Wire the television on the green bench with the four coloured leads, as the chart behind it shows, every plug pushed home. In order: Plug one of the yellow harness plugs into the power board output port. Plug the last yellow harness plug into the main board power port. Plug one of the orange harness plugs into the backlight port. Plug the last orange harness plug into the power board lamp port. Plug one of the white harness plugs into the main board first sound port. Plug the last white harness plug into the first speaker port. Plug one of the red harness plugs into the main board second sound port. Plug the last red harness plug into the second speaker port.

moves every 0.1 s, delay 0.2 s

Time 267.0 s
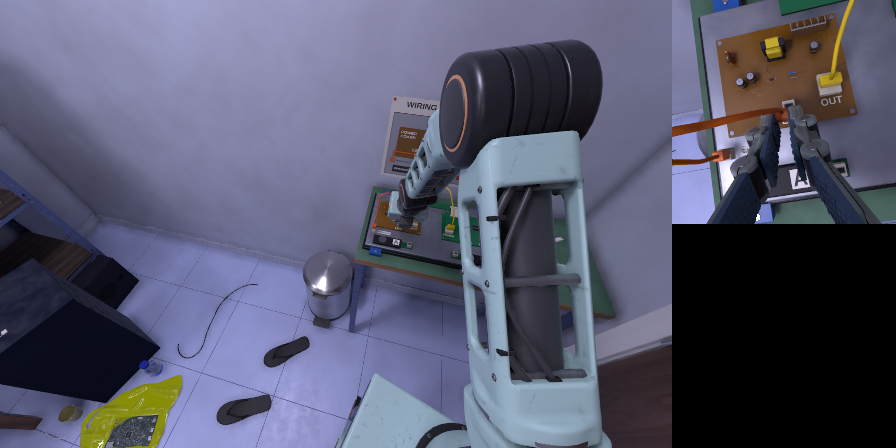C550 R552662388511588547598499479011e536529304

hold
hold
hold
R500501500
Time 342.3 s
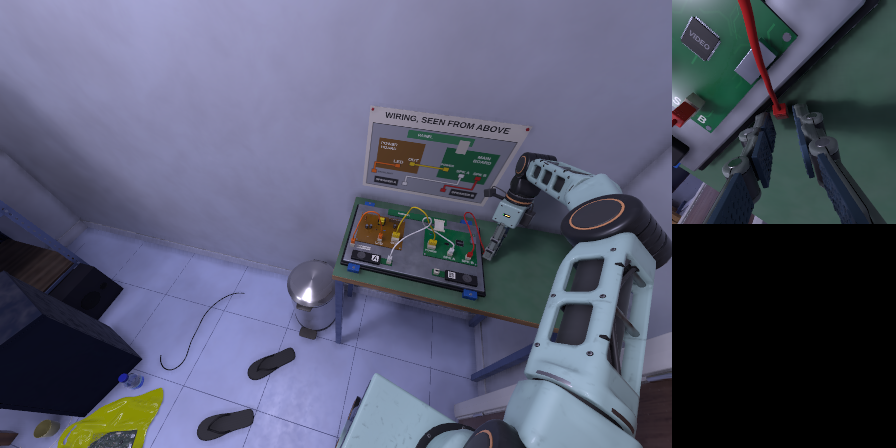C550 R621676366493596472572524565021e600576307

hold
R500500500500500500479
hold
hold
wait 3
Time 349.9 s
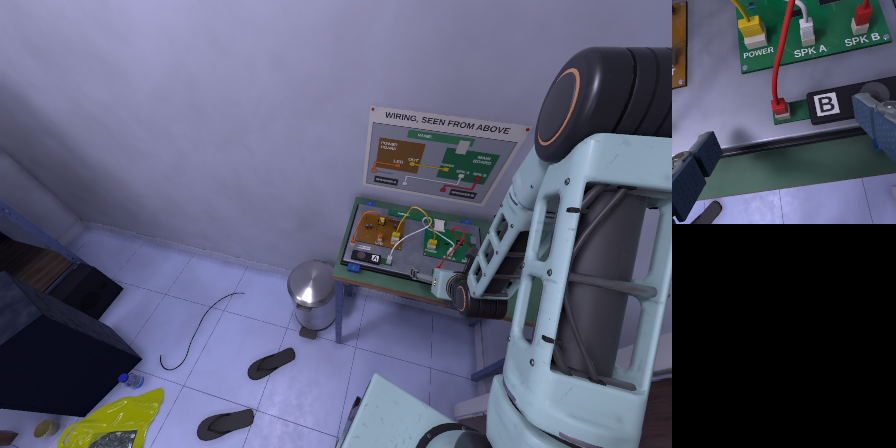C550 R574672343511579560598500482128e559528303

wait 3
R500498498
R499496495
R497491491
R494486487498501501500
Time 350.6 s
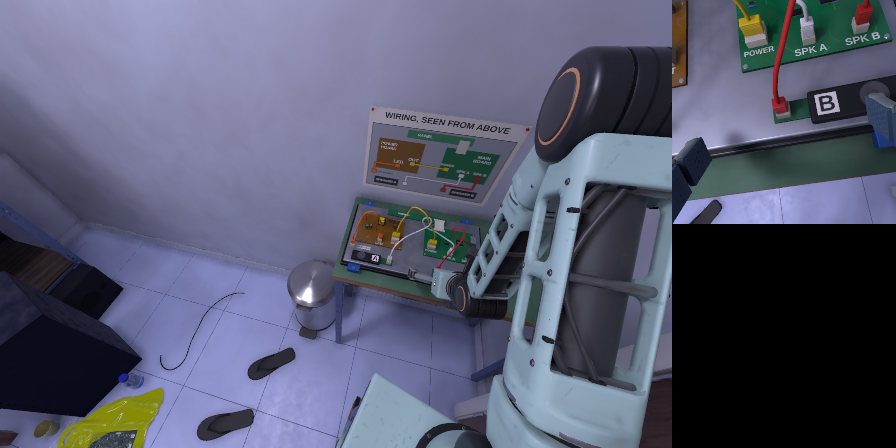C550 R574671342511579560598500482138e559527302

R488478488495502505500
R482473491491503508500
R480472497488504509500
R479475503487505510500
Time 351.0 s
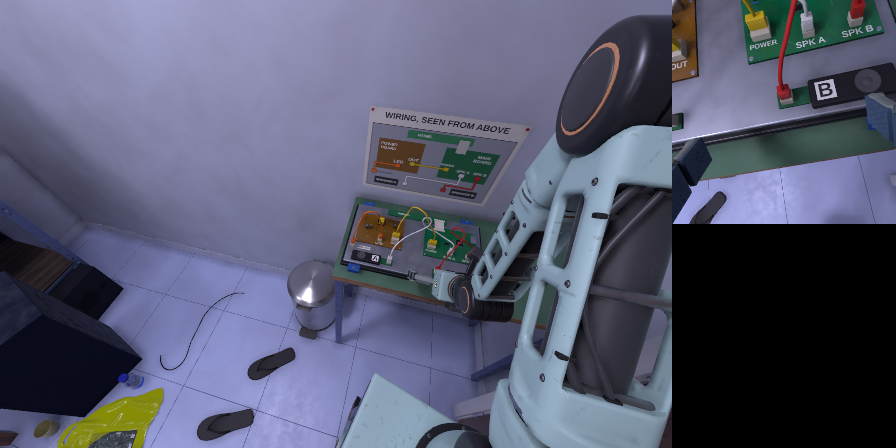C550 R571665338509582557598502481138e558520294

R480477507487505510500
R482476508486505509500
R482475509485506509500
R479475510485506510500e518500490
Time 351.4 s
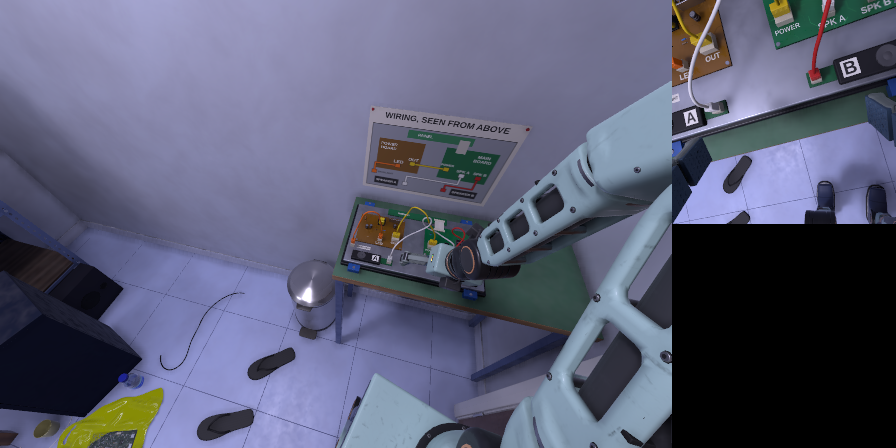C550 R562653338501591541595512472138e558507276

R477475511485506510500e510502500
R475475511484506510500e507505507
R480479508486505508500e506506510
R486487506491503506500e505505508
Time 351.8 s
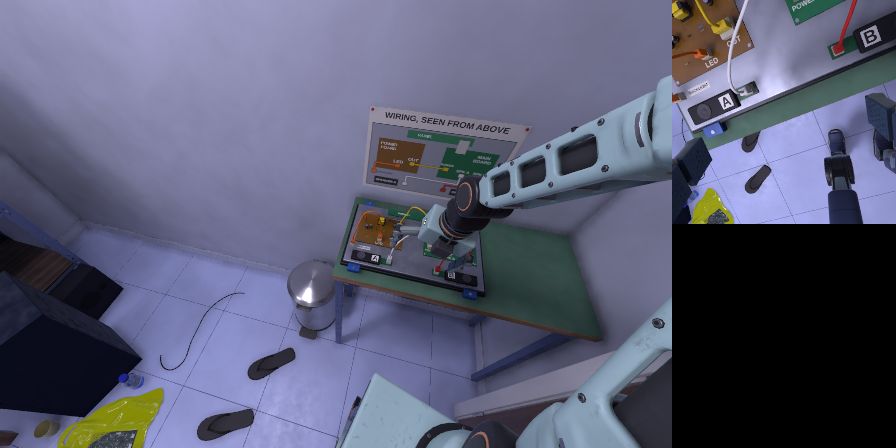C550 R553642342491598520590516460138e564506270

R493494503496502504500
hold
hold
R500500501500500500500
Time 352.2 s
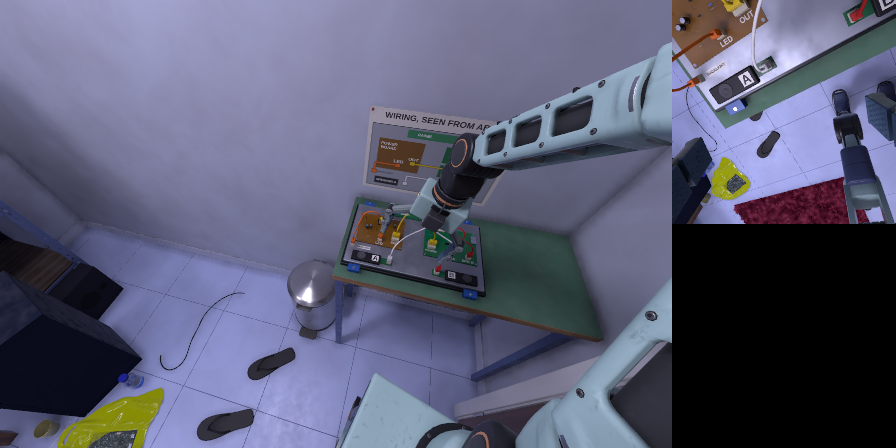C550 R546635344483598506586518452138e566508273

hold
hold
hold
hold
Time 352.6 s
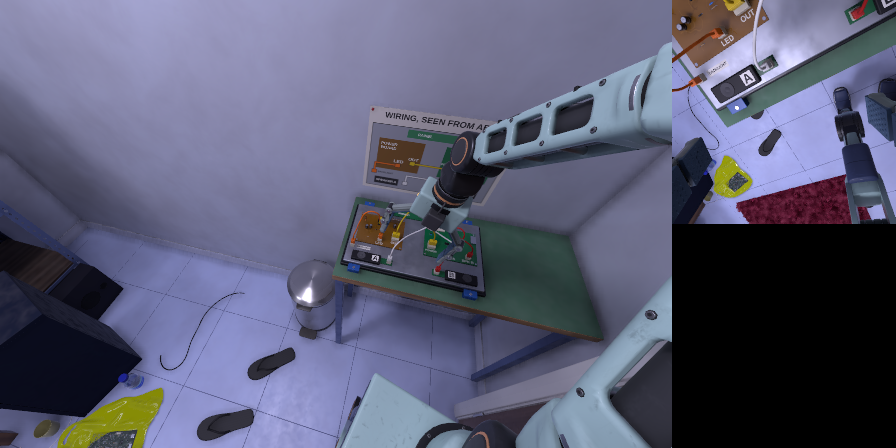C550 R546635345483598506586518452138e566508274

hold
hold
hold
hold
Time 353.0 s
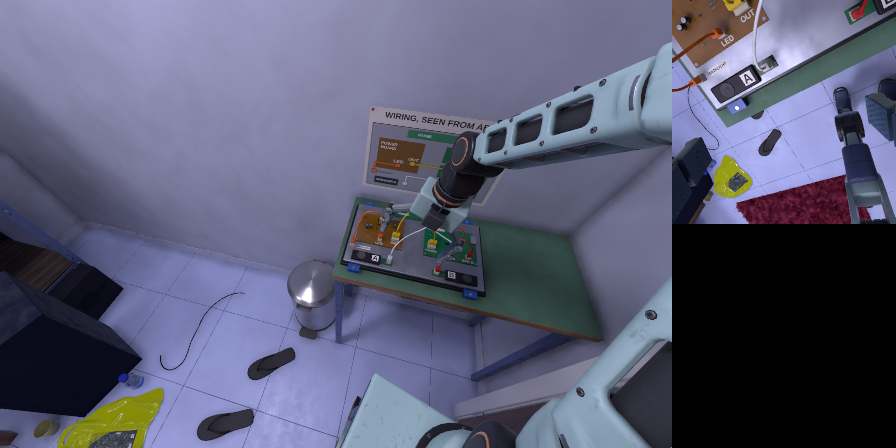C550 R546635345483598506586518452138e566508274

hold
hold
hold
hold
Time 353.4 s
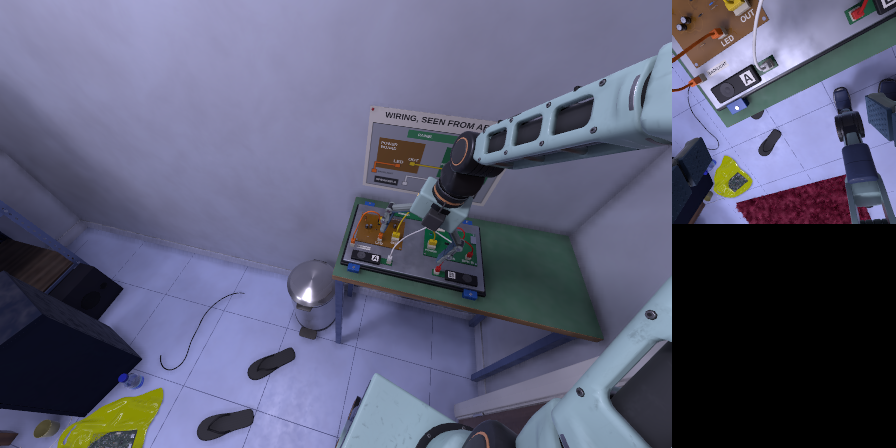C550 R546635345483598506586518452138e566508274

done
